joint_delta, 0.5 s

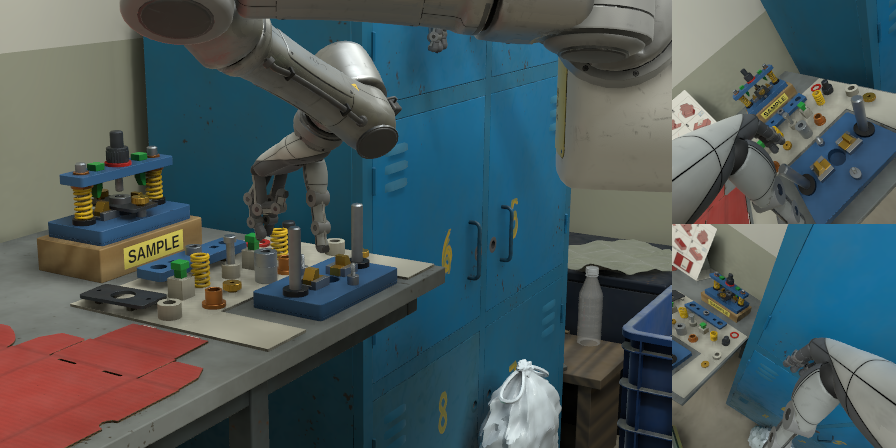R joints -30 74 69 131 -89 103 -141, 288 -456 312, -11 12 -99, 94 -31 -14, 104, tips 9 -10 133, 25 112 135, 7 113 135, -11 113 131. L joints 90 39 -110 137 26 -67 109, 462 -28 99, 0 0 -100, -87 50 0, 95, tips 9 6 134, 24 -109 136, 5 -102 136, -11 -44 71. Torso joints 707. Camera 89 1317 466, 22 -94 -25, -97 -23 -1

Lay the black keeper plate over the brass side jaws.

L508508507494516508493503t501498500i501500500m502494500r500500500
